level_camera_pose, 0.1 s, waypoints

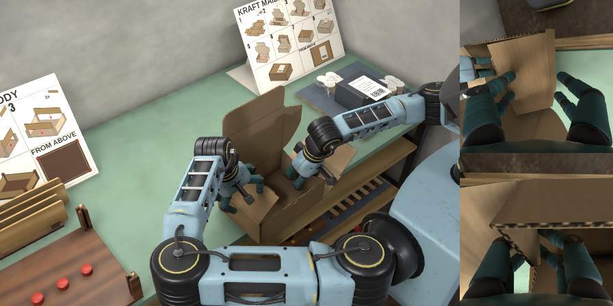R 186 984 933, -18 96 22, -77 0 -64, 0, tips 19 -7 131, 19 8 130, -19 5 131, -19 -9 131. L 28 891 798, 27 91 30, -79 39 -47, 62, tips 19 39 131, 19 -39 131, -19 -44 131, -19 39 131. Base. Camera 1808, 0 69 73, 100 0 0
R547746483482596522423500436000t500500500i500500500m500500500r500500500 L507723449527591530421539453062t500500500i500500500m500500500r500500500 B500500500

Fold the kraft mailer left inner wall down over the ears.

R547747483482596521423500436000t500508497i500487493m500489494r500514494 L508727450512598516420519443061m500505500 B501501499
